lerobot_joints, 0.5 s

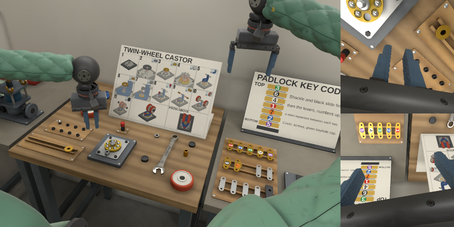R joints 120 63 -106 100 -76 98 -145, 749 -457 322, 0 0 -100, 0 100 0, 110. L joints 93 35 -97 111 90 -84 93, 701 48 88, 0 0 -100, -29 96 0, 20. Torso joints 632. Base. Camera -45 -251 665, 83 3 -56, 8 -100 6
{"right_j1.pos": 119.5, "right_j2.pos": 63.4, "right_j3.pos": -106.1, "right_j4.pos": 99.6, "right_j5.pos": -75.9, "right_j6.pos": 97.9, "right_j7.pos": -144.6, "right_grip.pos": 100, "left_j1.pos": 93.1, "left_j2.pos": 35.1, "left_j3.pos": -97.0, "left_j4.pos": 111.1, "left_j5.pos": 90.2, "left_j6.pos": -83.9, "left_j7.pos": 92.7, "left_grip.pos": 18, "t1.pos": 632.0, "forward.pos": 0.0, "left.pos": 0.0, "turn_left.pos": 0.0}

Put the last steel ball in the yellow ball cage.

{"right_j1.pos": 119.7, "right_j2.pos": 63.4, "right_j3.pos": -106.2, "right_j4.pos": 99.5, "right_j5.pos": -75.7, "right_j6.pos": 98.0, "right_j7.pos": -144.8, "right_grip.pos": 100, "left_j1.pos": 93.2, "left_j2.pos": 43.2, "left_j3.pos": -97.8, "left_j4.pos": 104.7, "left_j5.pos": 90.4, "left_j6.pos": -83.7, "left_j7.pos": 78.1, "left_grip.pos": 18, "t1.pos": 629.9, "forward.pos": 0.0, "left.pos": 0.0, "turn_left.pos": 0.0}
